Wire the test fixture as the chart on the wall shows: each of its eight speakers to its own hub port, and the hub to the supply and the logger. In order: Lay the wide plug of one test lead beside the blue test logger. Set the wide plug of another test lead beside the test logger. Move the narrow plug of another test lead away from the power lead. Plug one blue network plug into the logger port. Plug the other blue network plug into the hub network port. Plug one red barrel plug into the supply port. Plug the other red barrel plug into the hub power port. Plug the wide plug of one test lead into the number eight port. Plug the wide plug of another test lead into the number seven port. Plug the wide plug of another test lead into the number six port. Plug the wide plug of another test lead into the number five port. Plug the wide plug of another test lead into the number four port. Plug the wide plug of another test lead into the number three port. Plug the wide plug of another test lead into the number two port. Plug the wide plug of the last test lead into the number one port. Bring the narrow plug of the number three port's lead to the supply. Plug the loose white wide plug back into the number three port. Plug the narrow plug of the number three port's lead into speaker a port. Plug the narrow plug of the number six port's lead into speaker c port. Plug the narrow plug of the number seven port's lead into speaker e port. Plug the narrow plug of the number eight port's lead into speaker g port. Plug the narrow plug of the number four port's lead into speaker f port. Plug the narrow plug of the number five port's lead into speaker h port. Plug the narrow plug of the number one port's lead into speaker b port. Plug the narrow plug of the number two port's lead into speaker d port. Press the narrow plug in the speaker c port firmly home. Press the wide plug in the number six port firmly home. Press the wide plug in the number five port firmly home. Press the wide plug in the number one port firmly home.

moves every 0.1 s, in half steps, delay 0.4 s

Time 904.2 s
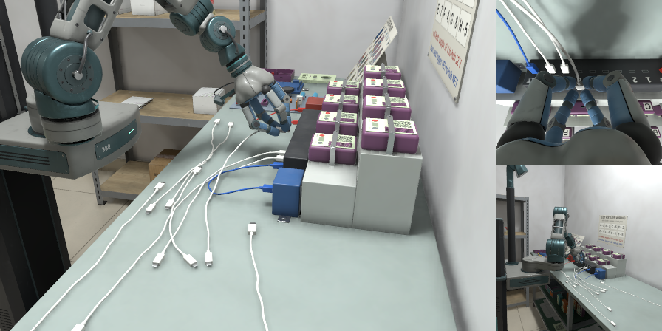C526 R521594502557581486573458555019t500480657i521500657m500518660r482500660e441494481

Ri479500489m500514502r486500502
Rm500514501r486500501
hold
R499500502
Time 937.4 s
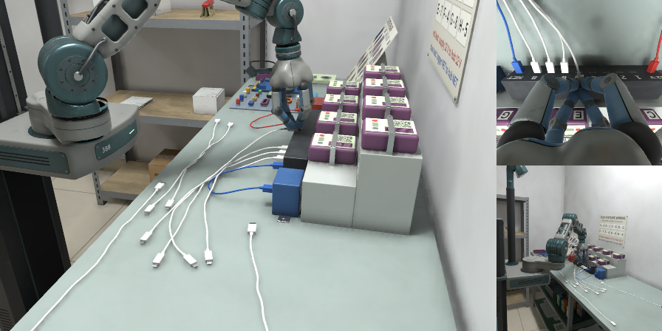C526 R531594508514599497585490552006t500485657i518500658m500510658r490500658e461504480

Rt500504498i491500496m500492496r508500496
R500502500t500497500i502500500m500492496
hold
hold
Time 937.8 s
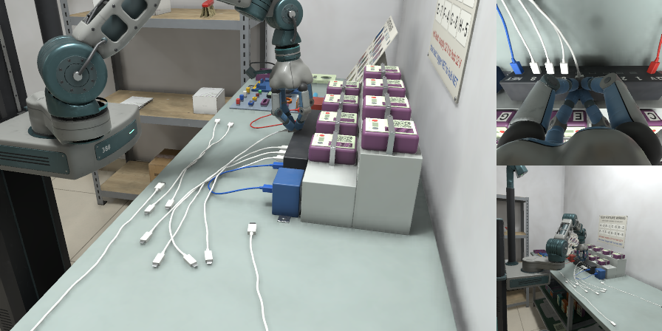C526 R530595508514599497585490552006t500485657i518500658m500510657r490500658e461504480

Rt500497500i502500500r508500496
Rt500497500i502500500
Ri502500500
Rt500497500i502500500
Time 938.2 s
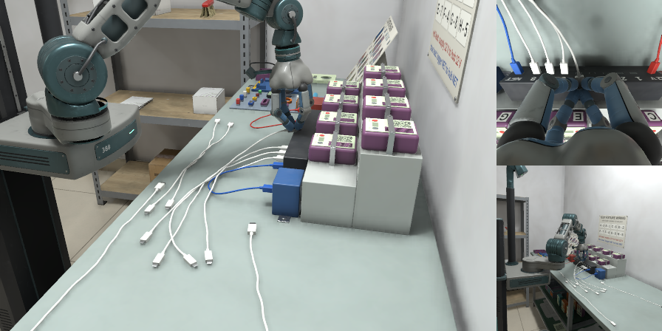C526 R530595508514599497585490552008t500483657i518500657m500510657r490500657e461504480

Rt500497500i502500500
Rt500496500i502500500
Rt500496500i503500500
Rt500496501
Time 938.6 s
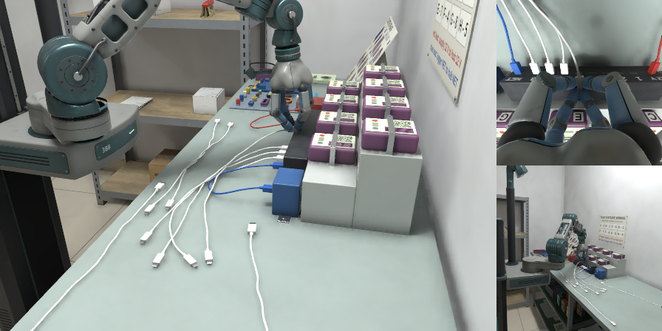C526 R530595508514599497585490552011t500480657i520500657m500510657r490500657e461504480

Ri503500500
Rt500498500
Rt500498500i502500500
R500500500498500495500i503500500e487504498
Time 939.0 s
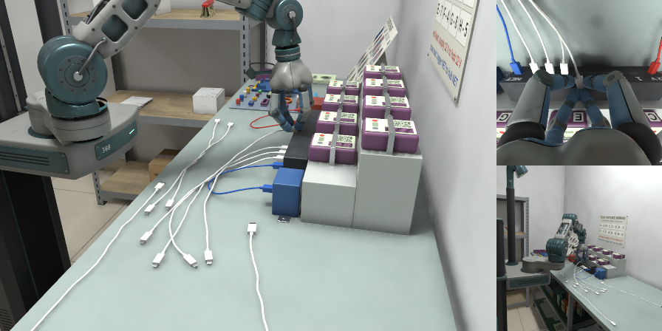C526 R530595508514599497585490552016t500476657i522500657m500510657r490500657e461504480

R497502501497500487500
R493502501496500478500i503500500
R493504501493500470500i503500500
R492504503490500466500i503500500
R493504501490500463500
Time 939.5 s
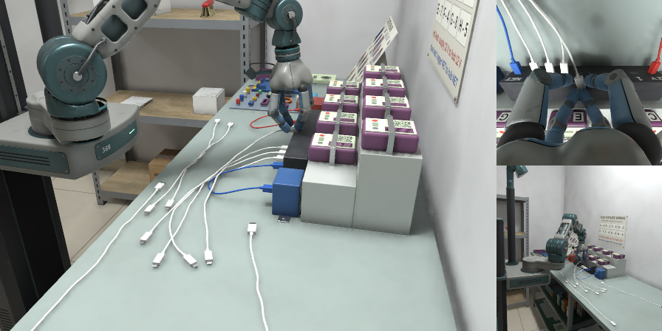C526 R531595508515599497585489552019t500472658i526500657m500510657r490500657e461505480

R493504501491500464500
R493504501491502469500
R495504502494502477500
R496504503497500485500
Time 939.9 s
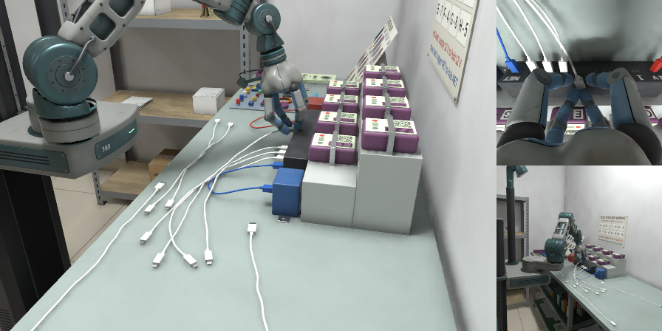C526 R530596508534594492581475553019t500472658i529500657m500510657r490500657e452502481

R498502499497500492500
hold
hold
Rt500503500i498500500m500498500r502500500
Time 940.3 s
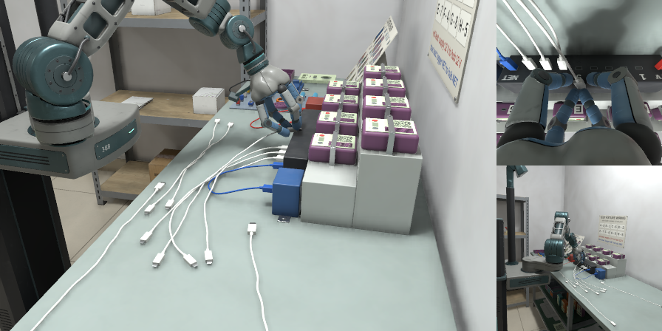C526 R529596508556582487573459555019t500472658i530500657m500510657r490500657e445502485

Rt500506500i495500500m500496500r504500500
hold
Rt500501500i495500500
Ri495500500m500494498
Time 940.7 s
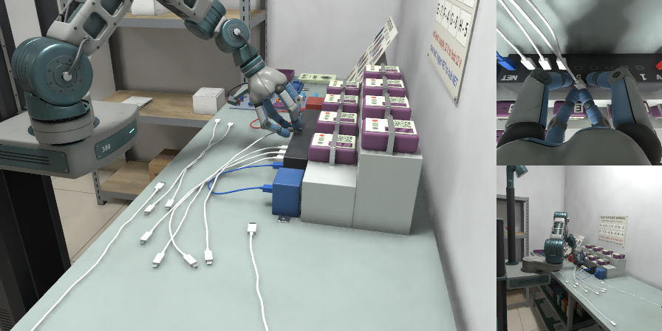C526 R529596508557581486572458555020t500472658i530500657m500510657r490500657e445502485

Ri495500500r505500498
R500500500i498500500
R497500501t500509496i489500495m500484491r516500491
R493498501t500517492i478500488m500473483r527500483
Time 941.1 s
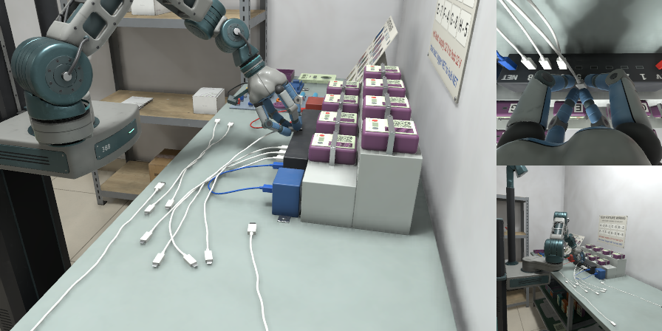C526 R529596508557581486572458555016t500476658i525500657m500511659r489500659e445502485

R487494503i478500488m500473482r527500482
R482492504i480500489
R479494505i481500490
R479494505i482500490
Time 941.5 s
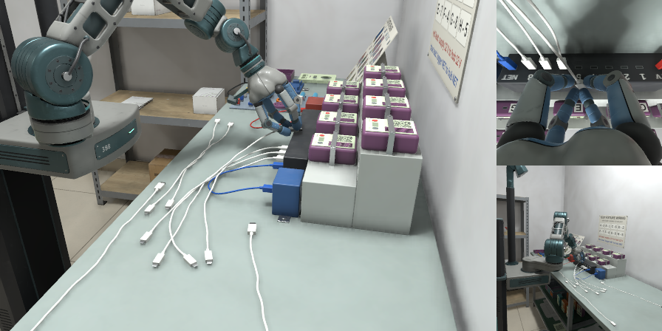C526 R529596508557581486572458555014t500477657i522500657m500510659r490500659e445502485

R484496505
R489498503
R495500502
hold
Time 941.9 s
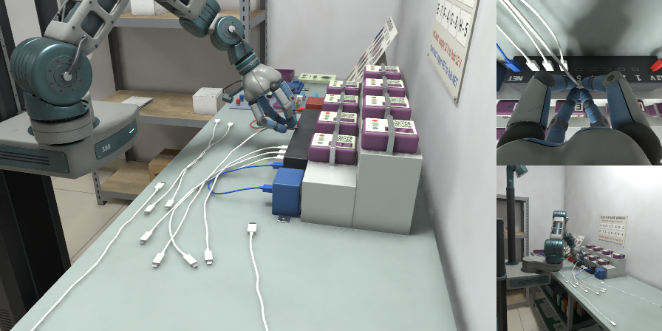C526 R525595509557581486572458555012t500479656i520500656m500510659r492500658e442501485

hold
hold
Rt500513494m500505500r495500500
hold
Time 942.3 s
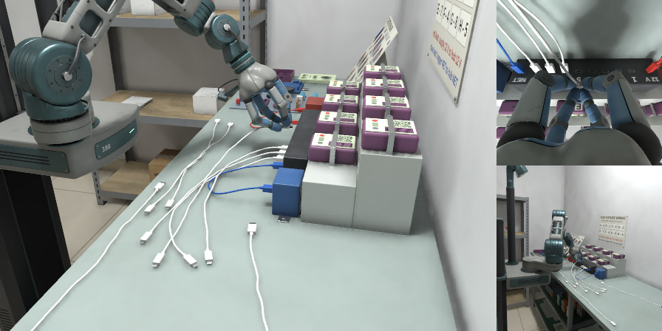C526 R523594510557581486572458555012t500479656i519500656m500510659r492500658e441500485

Ri484500492m500513505r489500504
Ri486500493m500513505r487500505
Rt500506497i491500495m500513504r487500504
Rm500514503r486500504
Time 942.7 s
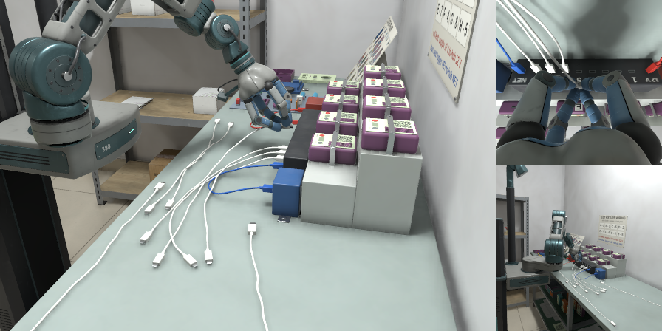C526 R523594510557581486572458555014t500481656i517500654m500514660r489500658e441500485

Rm500514503r486500503
Rm500514502r486500503
Rm500514501r486500502
Rm500514501r486500501
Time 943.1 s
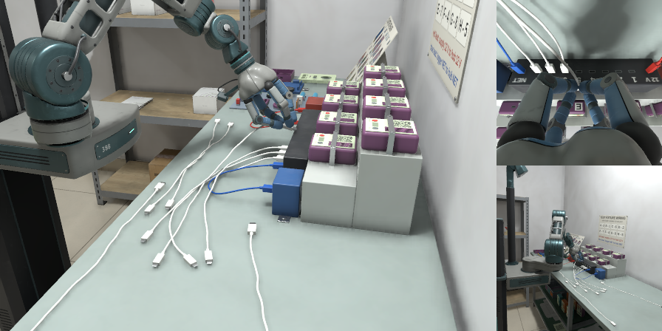C526 R523594510557581486572458555023t500485654i511500652m500527664r476500663e441500485

Rm500514500r486500501
hold
R497500501
R490500502
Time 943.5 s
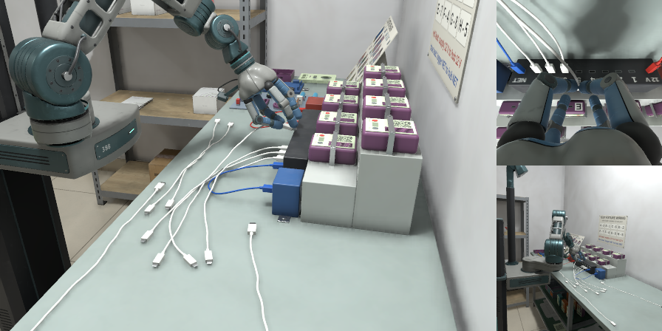C526 R523594510557581486572458555040t500485654i511500652m500544667r459500666e441500485

R482502504
R471512508499502497500
R464524509497504492500
R464538509497504489500
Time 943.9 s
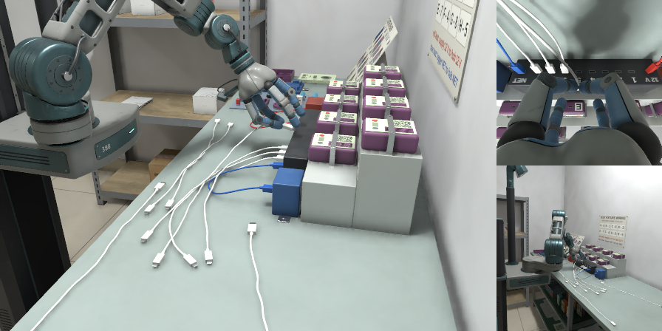C526 R522594510557581486572458555051t500485654i511500652m500556667r448500667e440500485

R472544506496506487500e501518543
R482538504497506487500e508516542
R489526503498504490500e504514531
R493512501
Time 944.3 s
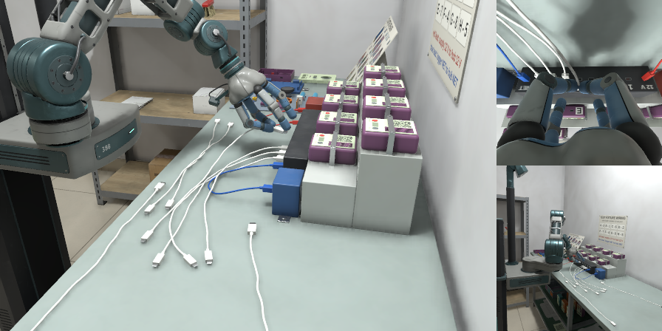C526 R515599512561578484571455554051t500485654i511500652m500556667r448500667e437501489

R497504501498500499500
hold
hold
R500494500
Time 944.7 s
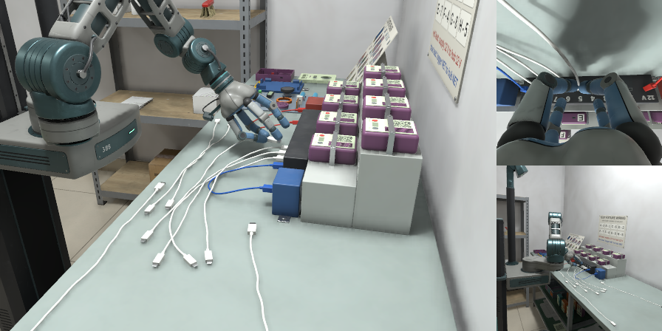C526 R512605512566573481570451552051t500485654i511500652m500556667r448500667e438504496

R500490500e503490499
R500482500e504480497
R500474500
R495472506501496503500
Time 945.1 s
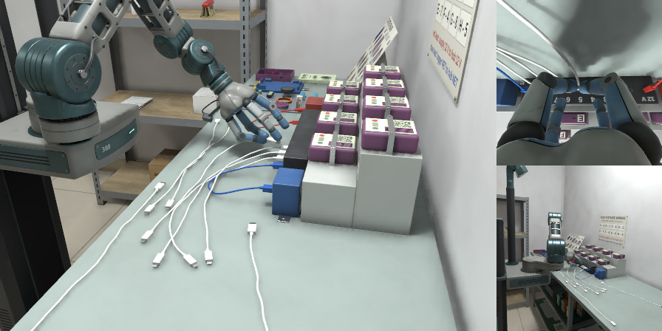C526 R512605512566573480570452553051t500485654i511500652m500556667r448500667e438504496

R489478512502492505500
R486492520503484513500
R485506526503476517500
R485520524503472520500
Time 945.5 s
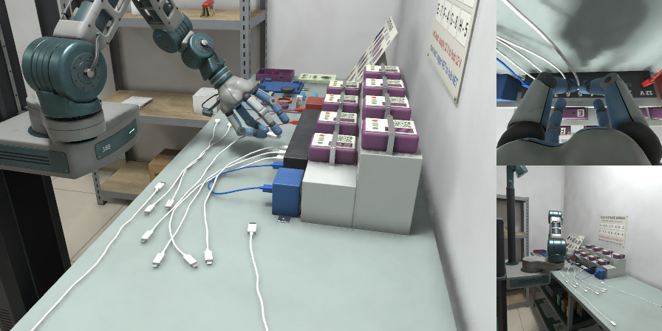C526 R512600513565573482569452554051t500485654i511500652m500556667r448500667e438500494

R486528522502472521500
R487534520502474521500
R489536517503476517500
R492536512501482512500
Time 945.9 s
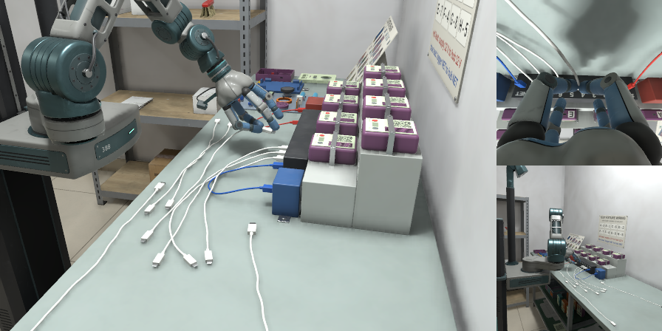C526 R509600517560579491566457562051t500485654i511500652m500556667r448500667e437497491

R495532506500488509500
R497524505
R500518500
R500514500
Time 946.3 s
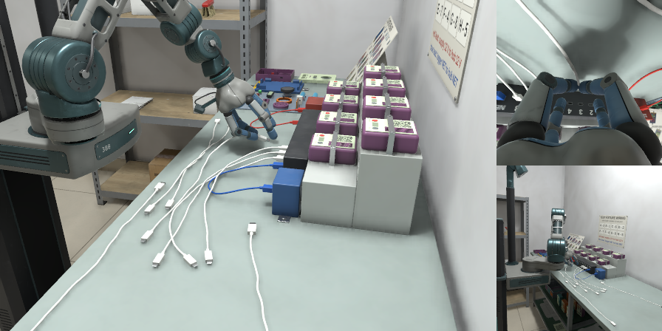C526 R506609522549587502558465573051t500485654i511500652m500556667r448500667e441497488

R500510500
hold
hold
hold
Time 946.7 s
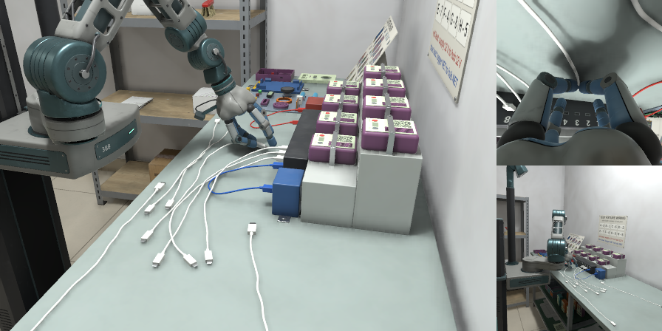C526 R506613522547588503557467575051t500485654i511500652m500556667r448500667e443499490

Rt500490501i505500500m500514499r486500499
Rt500492499
Rt500493498i505500500m500514498r486500499
Rt500495501i505500499m500514497r486500497
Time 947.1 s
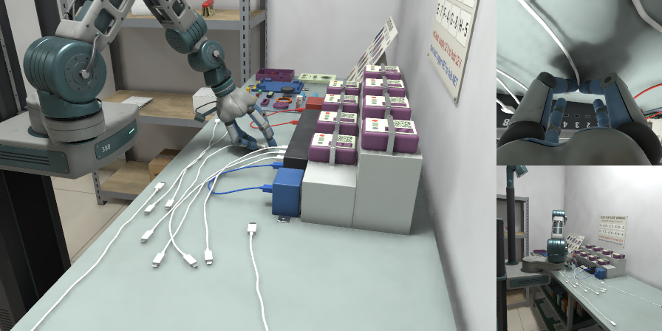C526 R506613522547588504557467575051t500485654i511500652m500556667r448500667e443500490

Rt500497503i510500503m500514496r486500497
Rt500498504i509500504m500514496r486500496
Ri505500503m500514496r486500496
Rt500499503i502500503m500514495r486500496
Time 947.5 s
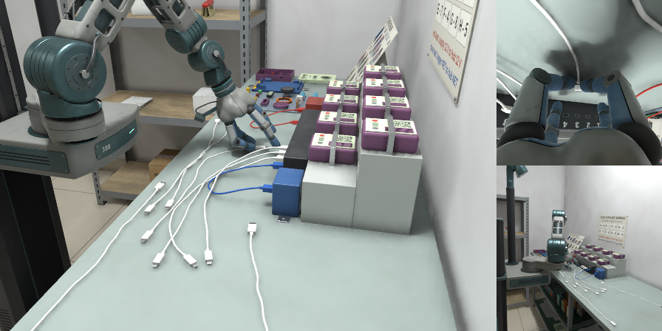C526 R506613522547588504557467575074t500477652i516500652m500570665r433500666e443500490

R500502500t500498503i502500502m500512495r486500495
Rt500497504m500509496r490500496
Rt500495503m500508496r493500497
Rt500494502m500508496r494500497
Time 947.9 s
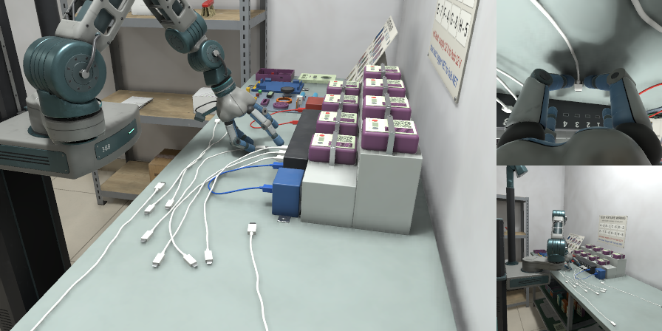C526 R506613522547588504557467575096t500475657i525500655m500590660r413500661e443499490

Rt500501499i497500501m500489501r509500500
R501504498m500481503r516500501
R501500498m500482502
R500490500i499500500m500488500r510500499
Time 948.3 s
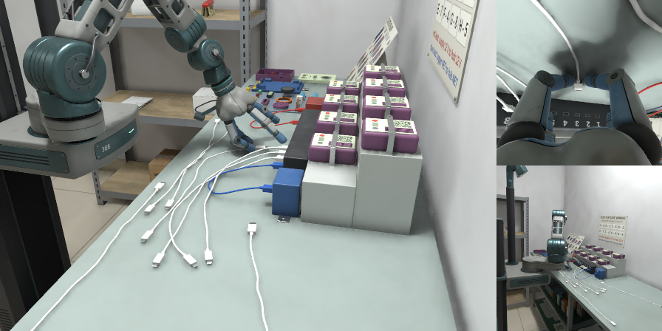C526 R506613522547588504557467575107t500475659i526500657m500601655r402500657e443499490

R500480500m500489499r510500499
R500470500501500503500m500489500r511500500
R500462500500500504500m500488500r512500500
R500458500499500506500m500488500r512500500
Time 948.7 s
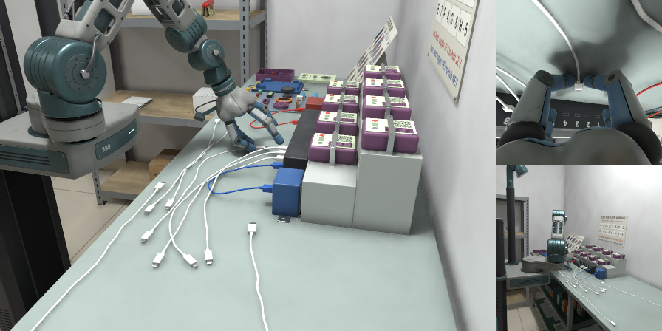C526 R506612522547588504557467575086t500477658i523500657m500581658r419500658e443499489

R502460501499500506500m500488500r511500500
R503468499m500488500r512500500
R501480498499500502500m500488500r512500500
R500490500499500502500m500488500r512500500
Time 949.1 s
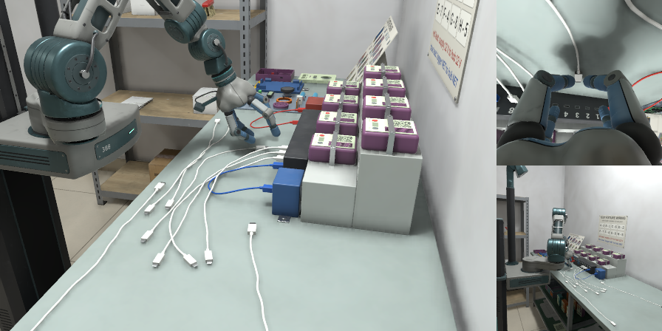C526 R506605522544589504558468575072t500477658i523500657m500567658r432500658e441495486

Rm500488500r512500500
R500500500m500488500r512500500
Rm500488500r512500500
Rm500487500r513500500
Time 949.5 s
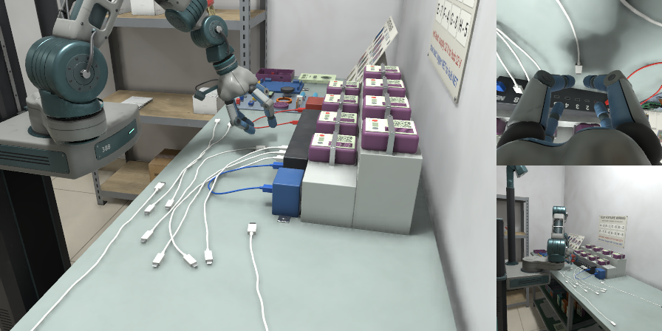C526 R506600522543590503559470575057t500477658i523500657m500553658r446500658e440493483

Rm500487500r513500500
Rm500487500r513500500
R503500499t500501499i499500499m500498499r502500499
R509504500t500505498i493500497m500494497r506500497
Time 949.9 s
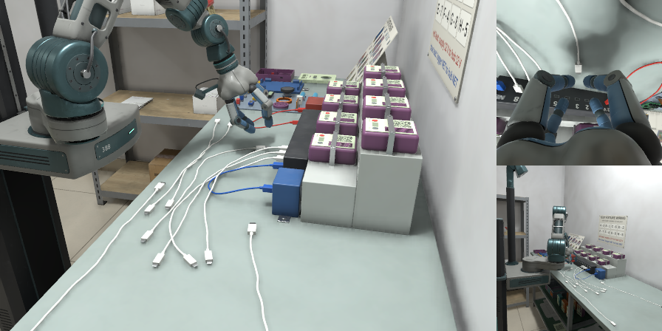C526 R506600522542591503559470575045t500477658i523500657m500540658r459500658e440493483

R515506501500502500500t500499500i501500500m500496500r505500500
R520506501i503500501
R515504501500502500500m500498501
R507502499
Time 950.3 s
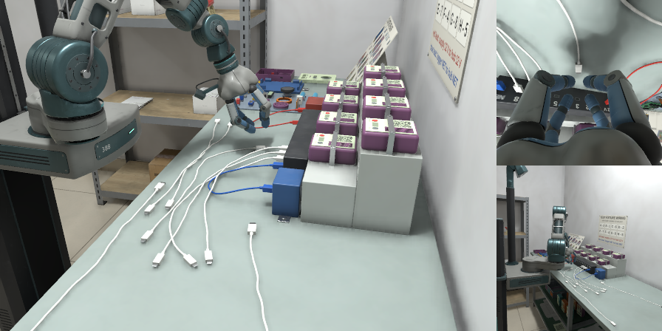C526 R506600522542590503559470575033t500477657i522500657m500529657r470500657e440493483

R502500501
hold
hold
R500506500497500501500
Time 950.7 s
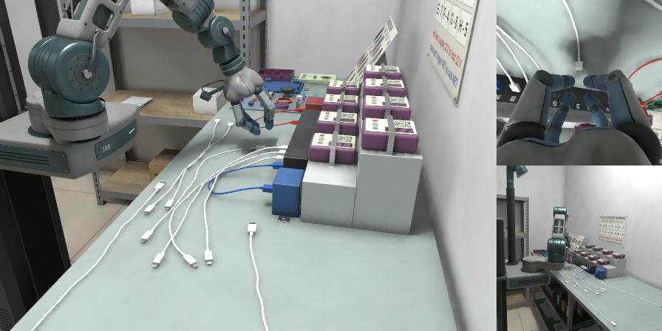C526 R510601522542591503560470574030t500476657i523500657m500525657r475500658e443494485

R500514500494500499500
R500526500491500500500
R499534502489500499500
R499534502491500500500
R500532500494500499500e508522520
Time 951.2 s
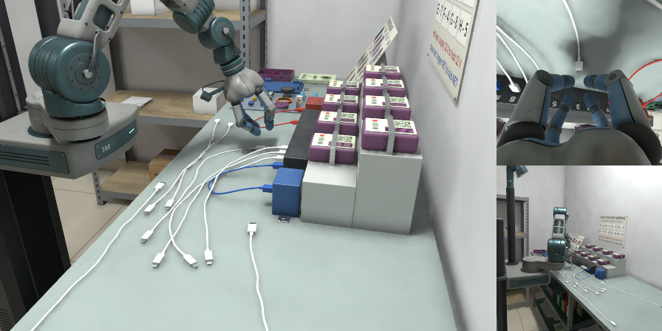C526 R510602522542591501560471575030t500476657i524500657m500525657r475500658e443495485

R500526500
R500518500
R500510500
R499506497
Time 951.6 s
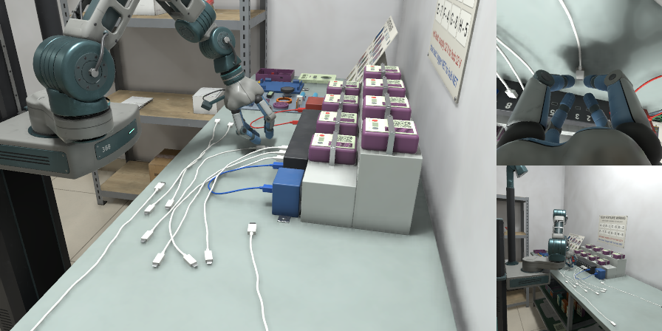C526 R510610522542590495560476577030t500476657i524500657m500525657r475500658e446499492

hold
hold
hold
R500500500t500505500i496500500m500495500r505500500
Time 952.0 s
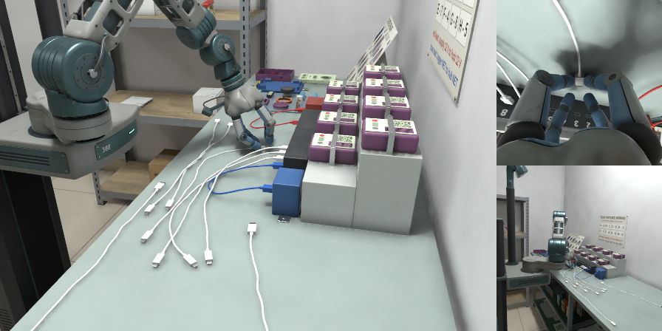C526 R510612522543590495560476577030t500476657i524500657m500525657r475500658e447501493

hold
Rt500505500i496500500m500495500r506500500
Rt500505500i496500500m500495500r506500500
Rt500505500i496500500m500495500r506500500
Rt500505500i495500500m500495500r506500500
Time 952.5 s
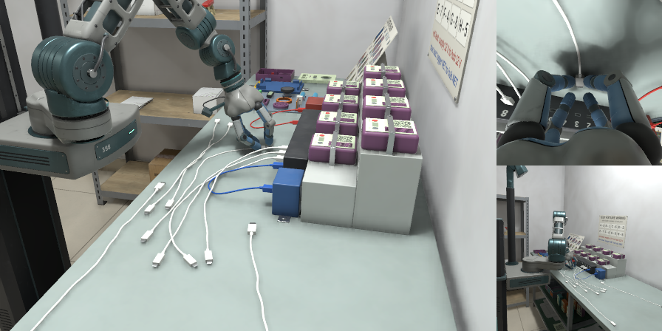C526 R510612522543590495560476577023t500480657i521500657m500521657r479500658e447501493

Rt500500499i495500500m500495500r506500500
Rt500500499i499500500m500495500r506500500
Ri500500499m500495500r506500499
Rm500495500r506500500
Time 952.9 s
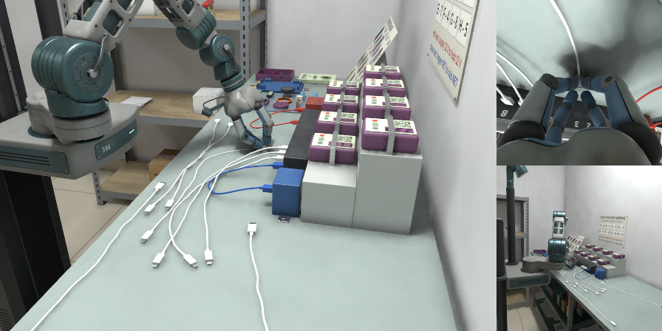C526 R510612522543590495560476577013t500484658i518500657m500517657r485500658e447501493

Rm500494499r505500499
Ri499500499m500497498r503500498
Rt500504498i494500498m500492496r508500495
Rt500506497i491500496m500489494r511500493
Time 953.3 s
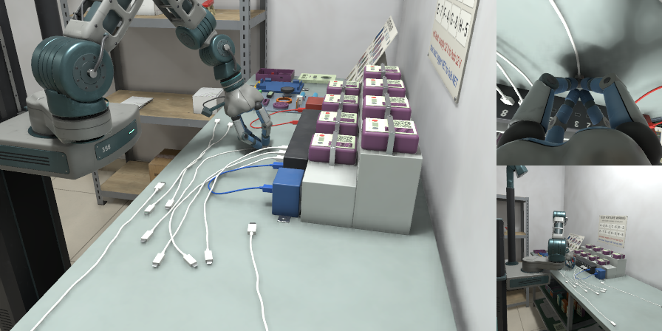C526 R510612522543590495560476577010t500483658i517500657m500512658r490500658e447501493

hold
Ri491500496
Rt500506497m500490494
Ri490500496r511500494
Rt500507497m500489494
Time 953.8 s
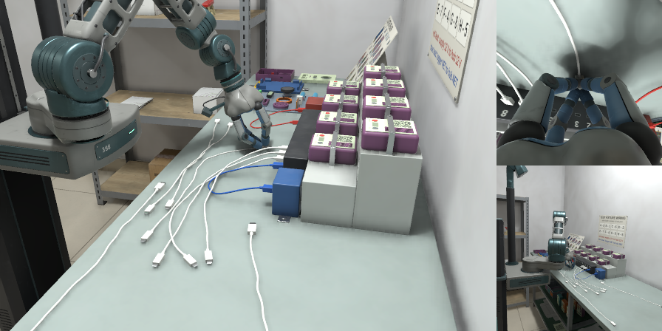C526 R510612522543590495560476577008t500484657i517500657m500511658r491500658e447501493

R500500500497500501500t500505497i492500496m500491495r509500495
R500500500496500500500t500500499i498500498m500500498r499500498
R502500501494500499500t500494500i505500500m500510500r488500500
R499500502494500499500t500492500i508500500m500513500r485500500
R499500502494500499500t500493501
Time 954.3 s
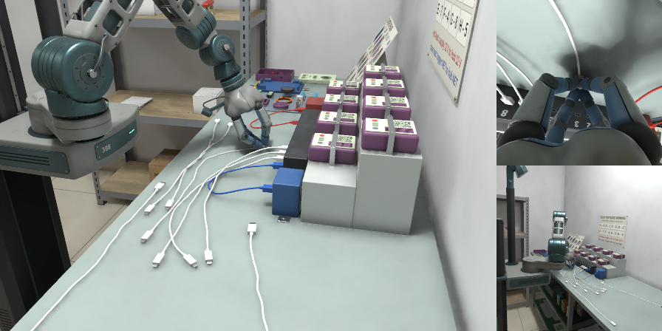C526 R510612522543590495560476577008t500484657i517500657m500511658r491500658e447501493

hold
Rt500499500
hold
hold
